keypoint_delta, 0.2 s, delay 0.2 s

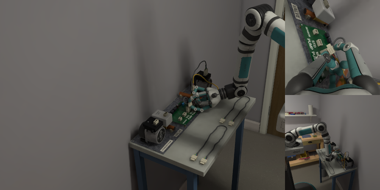R 176 941 1428, -97 24 -2, -2 0 100, 39, tips 0 28 100, 19 -6 147, 16 22 108, -16 22 108, -19 -7 146. Base. Camera 1010, -5 52 85, 100 9 0

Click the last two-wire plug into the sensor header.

R499500499500500505501500496t500500500i489503495m500500501r500500501l510504496 B500500500
